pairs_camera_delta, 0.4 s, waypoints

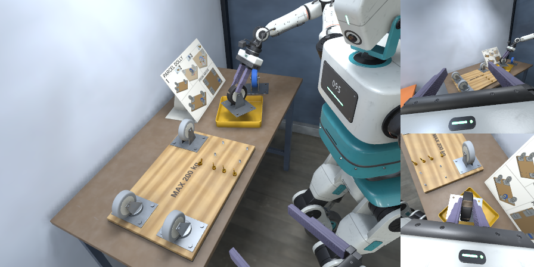R 166 -210 1361, -37 85 38, -45 -52 72, 30. L 119 181 528, -53 -43 73, 82 -47 32, 128. Base. Camera 919, -15 -75 -64

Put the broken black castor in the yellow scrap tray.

R: position x=+11 y=-21 z=+40 rotation rx=+1.1 ry=+4.2 rz=+3.8 grip=-10 | L: position x=+0 y=+0 z=+0
